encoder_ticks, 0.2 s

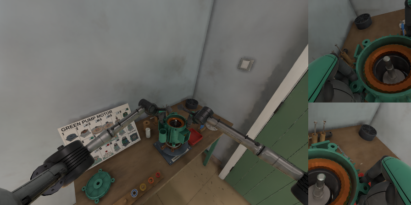R joints 51 34 -61 85 27 -62 72, 609 -134 236, 11 22 -97, 95 -31 4, 0, tips 9 42 123, 17 53 125, 6 45 63, -10 43 56, -22 42 50. L joints 49 14 -48 68 39 -56 24, 616 6 237, -2 -22 -98, -96 28 -4, 0, tips 10 -39 123, 17 -52 123, 6 -45 63, -10 -43 56, -22 -42 51. Torso joints 413. Base. Camera 98 9 731, 82 9 -56, 11 -99 0
2633,2432,1353,3015,2358,1338,2871,0,9,42,123,17,53,125,6,45,63,-10,43,56,-22,42,50,2610,2207,1498,2826,2488,1412,2325,0,10,-39,123,17,-52,123,6,-45,63,-10,-43,56,-22,-42,51,413,0,0,2048

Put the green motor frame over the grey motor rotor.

2632,2432,1354,3033,2351,1335,2876,0,19,69,110,22,26,111,6,45,63,-10,43,56,-22,42,50,2609,2208,1499,2847,2483,1413,2334,0,19,-66,110,22,-28,111,6,-45,63,-11,-43,56,-21,-42,51,414,0,0,2048
